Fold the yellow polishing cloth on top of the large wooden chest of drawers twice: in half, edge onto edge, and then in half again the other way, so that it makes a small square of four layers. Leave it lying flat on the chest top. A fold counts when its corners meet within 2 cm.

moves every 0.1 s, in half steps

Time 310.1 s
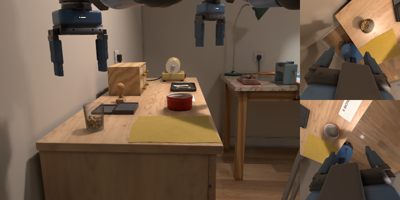C513 R551509481500600500578500562094e586476414 L461520401500600500578500563094e503481336

R500500500500500500460 L500500500500500500460
R497504492500492500460 L516504500500502500460
R495514481502482500460 L538508500500506500460
R491524467500466500500 L564516499500512500500
R487532455498448500460 L585522498500516500460
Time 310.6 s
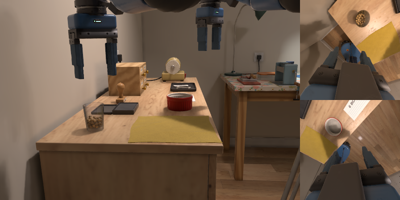C513 R549513476500600500565500576067e586477410 L471523401500600500582500557061e507482334

R487536451500432500460 L593526498500520500460
R487540451500422500463 L595526500500524500469
R485540454500420500500 L591526501500526500500
R486540458500418500500 L583526500500526498500
R488538459500418500500 L577526501500526498500
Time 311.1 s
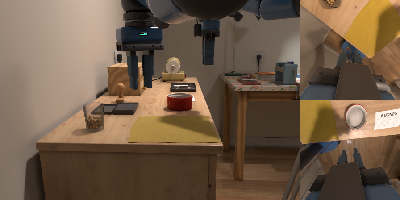C513 R545524464500600500495500600023e589482400 L496530402500600500593500537023e516486326

R488536461500418500500 L575526501502526500500
R488536463498416500500 L573526499500526500500
R490536463498416500500 L571524500500526498500
R491538465500418500500 L569526500500524498500
R491540465500418500500 L567528500500524500500
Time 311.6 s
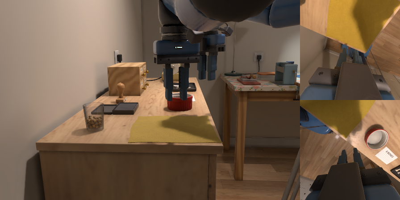C513 R542535453501600500425501567023e592485392 L516538402500600499599500513023e521486323

R489540465500418502500 L567530500500526500500
R489544465500418502500 L567532500502526498500
R489546469500430500500 L563534501502522498500
R492544471500448500500 L557536500500516500500
R493538477500470500500 L544534499500510500500
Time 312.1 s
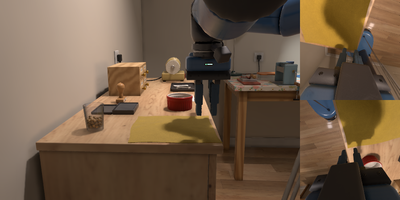C513 R540547445500600500400500510023e594486387 L533547402500600500600500493023e524487323

R496532484500488500500 L532528499
R497522490 L518518501
hold
hold
hold
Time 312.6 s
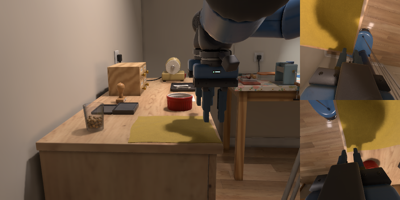C513 R539551443500600500400500507023e594486386 L536551402500600500600500492023e525486323

hold
R502502500 L500502500
R502512500e502512500 L502512500e500512500
R500526500e500528500 L502526500e500528500
R500534500e500538500 L500534498e500538500
R500530500e500534500 L498530500e500534500
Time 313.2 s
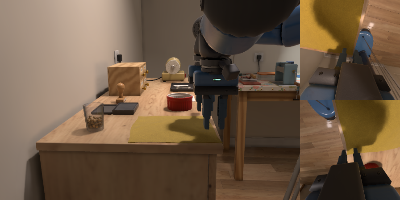C513 R539556443500600500400500507023e594491386 L536556402500600500600500492023e525491323

R500518500e500520500 L500518500e500520500
hold
hold
hold
hold
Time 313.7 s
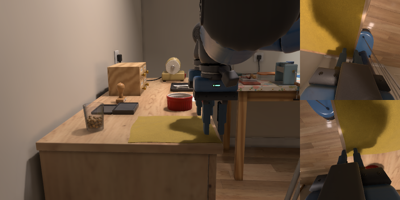C513 R539558443500600500400500507023e594494386 L536558402500600500600500492023e525494323

hold
R499506496 L500508498500498500500
R499514494 L499514496
R499514496 L501514496
R500510498500500502500 L502512498
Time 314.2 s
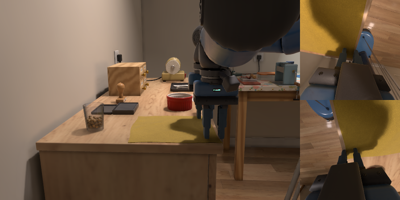C513 R539561442500600500400500507023e595494386 L536561401500600500600500493023e525494323

R500508500 L500508500
hold
R500502500 L500502500
hold
hold
R500504500 L500504500
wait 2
R500504500500498500494 L500504500500500500494
hold
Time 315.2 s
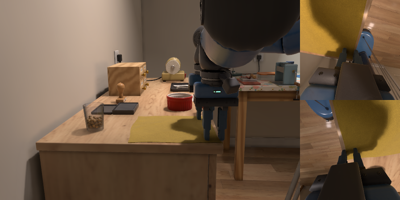C513 R539561442500600500400500507023e595494385 L536561401500600500600500493023e525494323

L500506500
hold
R500504500500500500494
L498506500500500500494
R500504500498502500496
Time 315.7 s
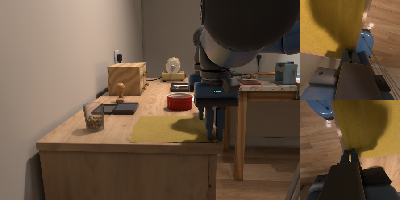C513 R539561442500600501400500506012e595494385 L536561401500600500600500493012e525494323

L498506498500500500496
R500504502500500500497
L498506498498500500497
hold
L500506498
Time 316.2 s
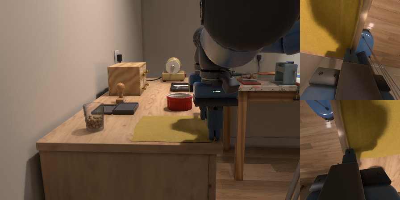C513 R539561442499600500400499507002e595494385 L536561401500600500600500493003e525494323

R498498500 L498498498
R496486501 L496486499500500500497
R492472501 L492472499
R486462502 L486464500
R486468500 L488470500498500500504
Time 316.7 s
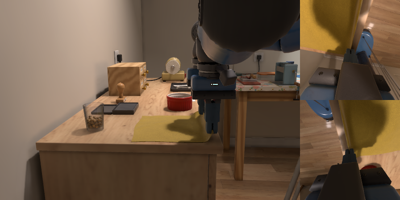C513 R537556442500600500400500507002e594494386 L534556402500600501600500493002e524494322

L494486499
hold
R500500502
hold
hold
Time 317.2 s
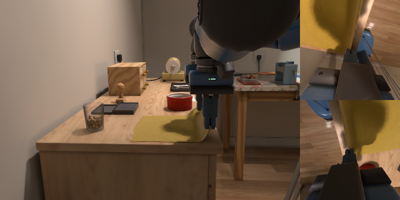C513 R536554442500600500400500507002e594494386 L534554402500600500600500493002e524494322

hold
R490488501 L490488499
R476478504 L476478502
R460476504 L458476502
R448480506500502500500 L444480504
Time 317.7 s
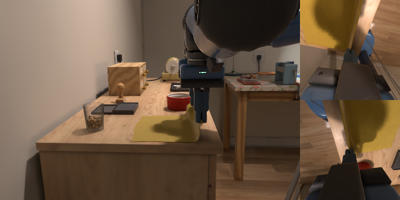C513 R530550443500600500400500507002e590493388 L527550402500600500600500493002e523494322

R436488507 L434488506500502500500
R432498508500502500500 L428498509
R430508508 L428508507
R432516508 L428516507500502502500
R434522508500502500500 L430524506
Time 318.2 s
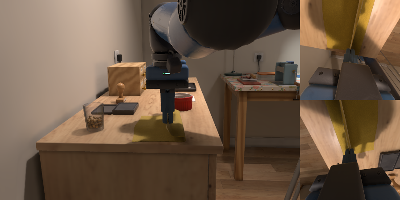C513 R511552445500600500400500509002e577487396 L507552404500600500600500491002e520494325

R436526507 L434528506
R444526506 L442528505
R454524505 L452526503
R466520505 L464522503
R478514503 L476514502
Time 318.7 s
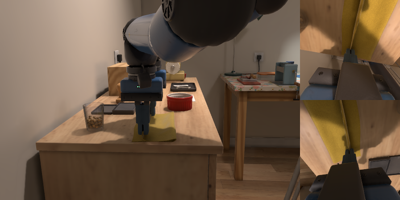C513 R498559446500600499400500509002e563478403 L494558405500600500600500492002e516493328

R490506501 L490508499
hold
hold
R502500500
R500500500500500500525 L500500498498502500525
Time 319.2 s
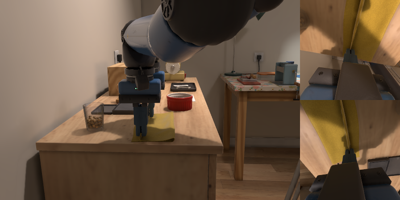C513 R498559446500600499400500509002e561477404 L493559405500600500600500491002e516492329

hold
L500500500500500500500
hold
hold
hold
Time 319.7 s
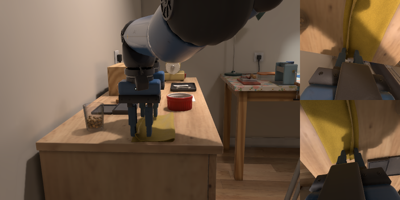C513 R498559446500600499400500509027e561477404 L493559405500600500600500491027e516492329

L498498500
R494498501 L492496501
R484496502 L486494500
R475498506 L476498500
R469504507502500502500 L467504499
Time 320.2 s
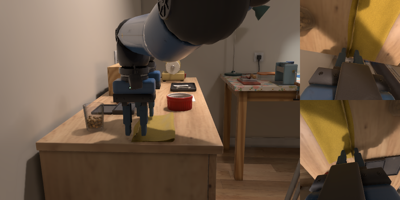C513 R494559447500600500400500509027e558474405 L489559405500600500600500491027e515492330

R467504507505500507500 L465508499
R470504504508500511500 L470508500
R478504503508500511500 L478508501
R486504502505500509500 L488508500
R494502501503500506500 L494504501
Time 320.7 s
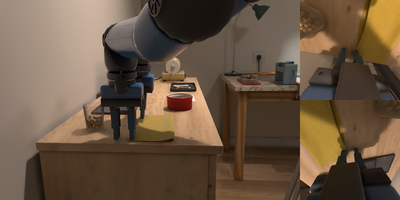C513 R487560448492600505401491509027e555472406 L483561405500600500600500491027e512491332

L498500500
hold
hold
R502490500 L499482496
R506478499500506500500 L498460488
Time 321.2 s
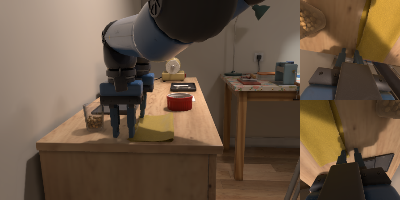C513 R487559448491599505401491510027e556473405 L482558405500600500600500491027e512491331

R512466500498526498500 L495440468
R521462503493550497500 L493430442500498500500
R529470504491568497500 L490434421
R533480503491578497500 L488444403
R533490503491582495500 L486456393498498500500
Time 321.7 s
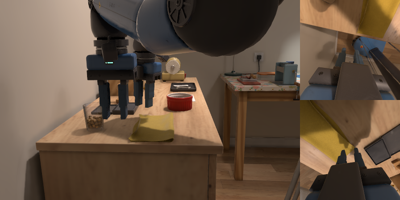C513 R494551449496600502422495562027e561477404 L480542385500600501600500492027e516495317

R531496504491582495500 L485464385
R531504504491580495500 L486472377
R529508504491578495500 L485478373
R527512504491570495500 L487482369498498500500
R521516503493560497500 L487486371
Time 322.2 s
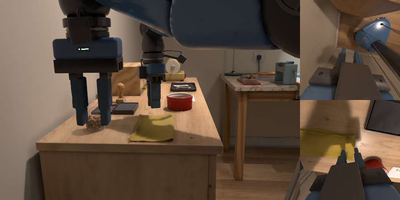C513 R502553450500600495482505598027e564478405 L476535351500600501600500493027e530495298

R514518502496544499500 L489492384
R510518501496530499500 L492496404
R504516501498518498500 L493500428
R500512502 L495500452
R500506502500502500500 L498500476
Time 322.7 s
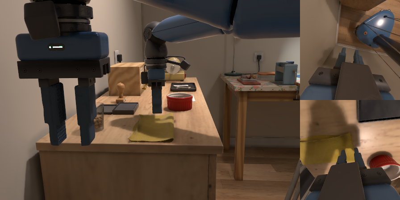C513 R504558450500600493503507600027e564478407 L474534331500600500600500494027e544492295

hold
hold
hold
R496510503500498500500
R493518505500496500500
R492516503
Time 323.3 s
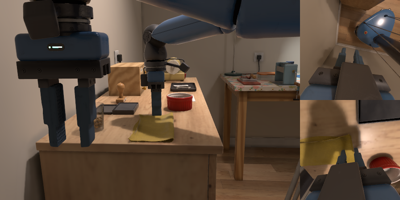C513 R503560451500600493502507600027e563476408 L474534331499600500600501493027e544492295

R496512501
R500508500
hold
L500500500
L498500500500500498500
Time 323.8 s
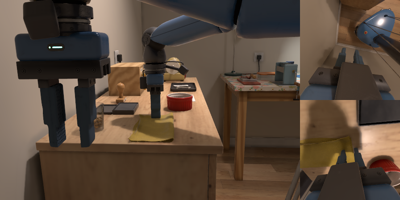C513 R503561451500600493501507600027e562475409 L474534330499600500600501493027e544492295

hold
R500504500
hold
hold
R500504500500500500493
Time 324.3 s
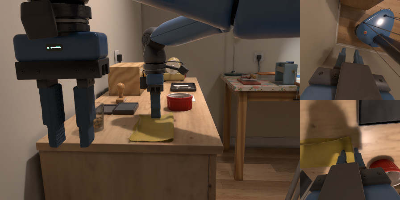C513 R503561451500600493501507600027e562475409 L474534330500600500600500493027e544492295

hold
hold
hold
R502504500498500500493
hold
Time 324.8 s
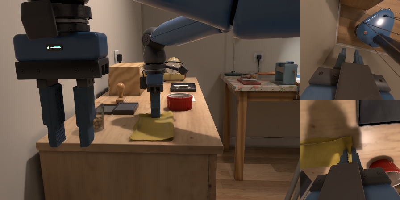C513 R503561451500600493501507600015e562475409 L474534330500600500600500493027e544492295

R502504500500500500494
hold
R500504500500500500497
hold
R502502500502500500497
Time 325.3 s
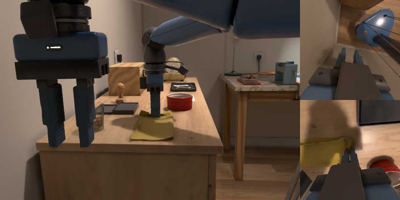C513 R502561451499600493501507600008e562475409 L474534330500600500600500493027e544492295

R502492498504500499500
R501478494508500499500
R500464488514500500500
R499460482516500500500
R500474488
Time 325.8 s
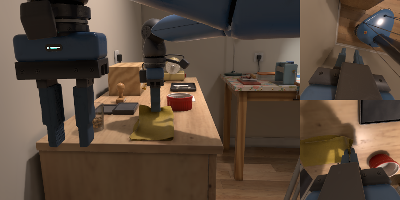C513 R503555449500600502501498600008e567481402 L474534331500600500600500493027e544492295

R499492496504500499500
R500500500
hold
hold
hold
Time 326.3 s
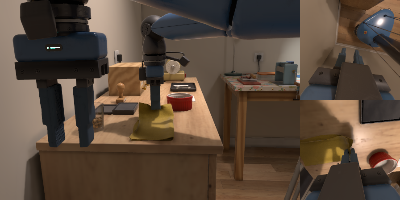C513 R503554448500600504501496600008e567482401 L474534331500600500600500493027e544492295

hold
R500488488508500499500
R498476476516502500500
R497474464522502499500
R496478458526502498500
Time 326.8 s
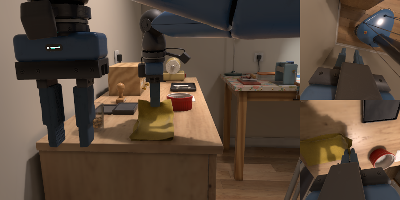C513 R502550444501599514502486599008e571485395 L474534331500600500600500493027e544492295

R495484452530504500500
R494490448534504499500
R496496444534504497500
R495502442532504497500
R495508438532502499500
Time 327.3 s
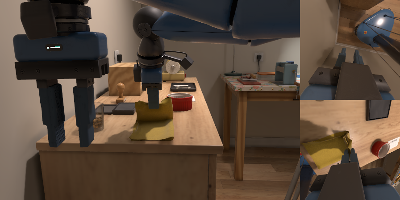C513 R501547429503590544505456590008e576490382 L474534330500600500600500493027e544492295

R493514436532502499500
R494520432528502498500
R492522432522502499500
R493524440514502498500
R497524450506502499500
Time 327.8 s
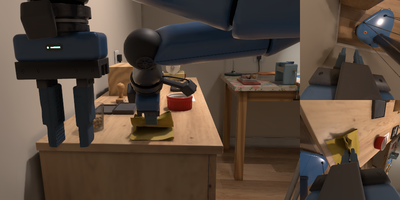C513 R499553411505577564506436577008e574490373 L474534330500600500600500493027e544492295

R498520462
R498514474
R498508486
hold
hold
hold
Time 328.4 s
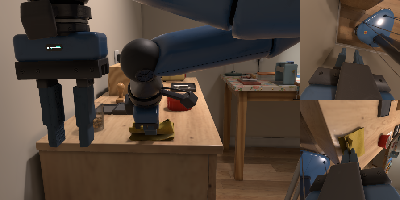C513 R499556405505577564507436576008e572489371 L474534330500600500600500493027e544492295

R502500500500500500519
hold
hold
hold
hold
hold
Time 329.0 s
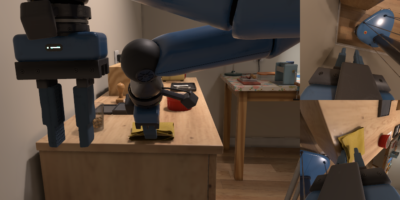C513 R499556405505577564507436576027e573489371 L474534330500600500600500493027e544492295

R500502500482500501500
R500506500448500504500
R500508500426500507500
R500508500418500508500
R500504500436500507500
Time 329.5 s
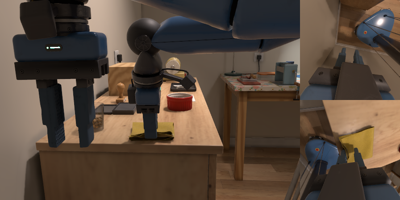C513 R499558405502598521508479598027e576490379 L474534330500600500600500493027e544492295

R496498499470500504500
hold
hold
R502500498500500500500
hold
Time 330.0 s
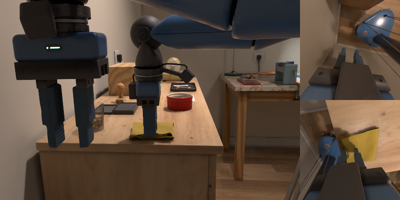C513 R499558404500600507508493599027e576490381 L474534330500600500600500493027e544492295

hold
hold
hold
R500500500
hold
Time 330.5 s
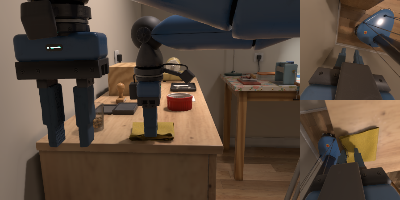C513 R499558405500600507508493599027e576490381 L474534331500600500600500493027e544492295

hold
hold
R500482502502500500500
R500458502504500499500
R503434504506500499500
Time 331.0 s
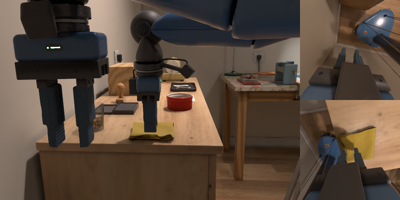C513 R499553405500600509508491599027e576490381 L474534331500600500600500493027e544492295

R503418508508500499500
R502410512508500499500
R502412516508500499500
R505428518508500499500
R505450518506500497500
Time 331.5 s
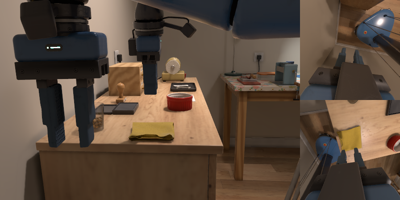C513 R500531408501599516508484598027e575490381 L474534330500600500600500493027e544492295

R502472512504500497500
hold
hold
hold
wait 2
R500500498
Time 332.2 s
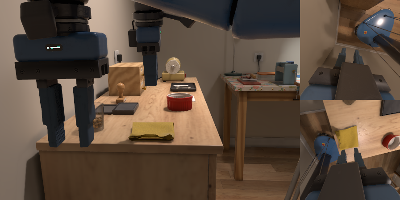C513 R500528410502598518508482598027e574489381 L474534330500600500600500493027e544492295

hold
hold
hold
hold
hold
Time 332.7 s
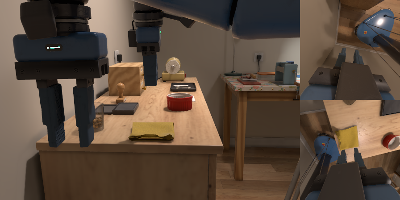C513 R500528409502598518508482598027e574489381 L474534330500600500600500493027e544492295

hold
hold
hold
hold
hold
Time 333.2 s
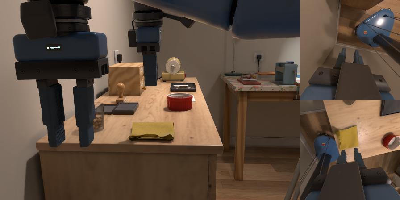C513 R500528410502598518508482598027e574489381 L474534330500600500600500493027e544492295

done
